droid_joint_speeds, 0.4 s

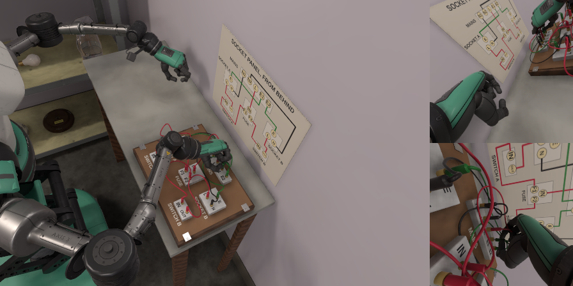R joints 114 56 -106 109 33 -67 39, 649 -272 75, 34 -56 -75, 93 34 16, 0, tips 16 37 106, 19 55 109, 7 45 63, -10 43 56, -22 41 51. L joints 95 46 -73 88 88 -46 -6, 666 97 108, 21 -21 -95, -67 68 -30, 5, tips 17 -32 106, 18 -62 107, 6 -44 74, -10 -40 66, -21 -39 59. Torso joints 153. Base. Camera 312 -644 900, 35 46 -82, 87 -48 10

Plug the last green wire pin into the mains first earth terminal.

[-0.01, 0.01, 0.00, 0.00, -0.01, 0.01, 0.01, 1.00, 0.000, 0.000, 0.000, 0.000, 0.000, 0.000, 0.000, 0.000, 0.000, 0.000, 0.000, 0.000, 0.000, 0.000, 0.000, 0.00, 0.00, 0.00, 0.00, 0.00, 0.00, 0.00, 0.94, 0.000, 0.000, 0.000, 0.000, 0.000, 0.000, 0.000, 0.000, 0.000, 0.000, 0.000, 0.000, 0.000, 0.000, 0.000, 0.000, 0.000, 0.000, 0.000]
